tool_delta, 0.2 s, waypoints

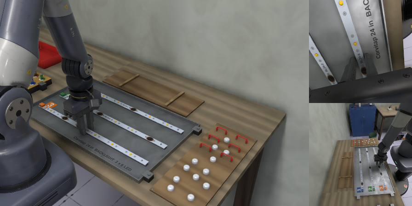R -210 628 814, 0 100 1, -61 1 -79, 22. Base. Camera 640, 0 55 84, 100 -1 0

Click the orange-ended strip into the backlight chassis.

R500500500500500500509 B500500500
